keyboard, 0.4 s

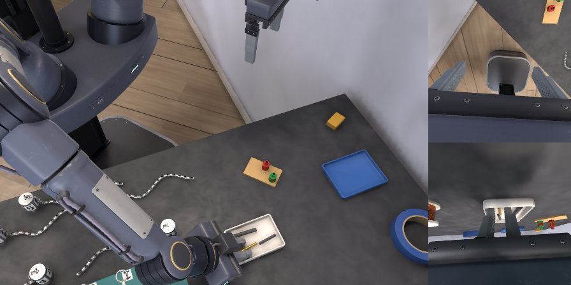R 68 718 230, 61 72 32, -46 0 89, 15. L 112 503 610, 0 100 0, -51 0 -86, 110. Camera 738, 1 83 56, 100 -2 0

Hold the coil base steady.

R> x15
